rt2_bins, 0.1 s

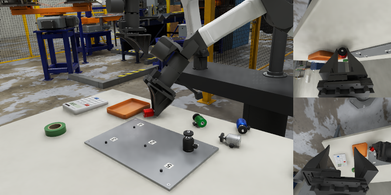R 357 -350 181, 7 -1 -100, 19 98 0, 75. L 471 -134 15, 59 -27 -76, 42 91 0, 28. Camera 973 473 354, -57 -75 -34, -78 62 -5

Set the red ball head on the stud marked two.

0 128 128 128 128 128 128 0 128 128 128 128 128 128 208
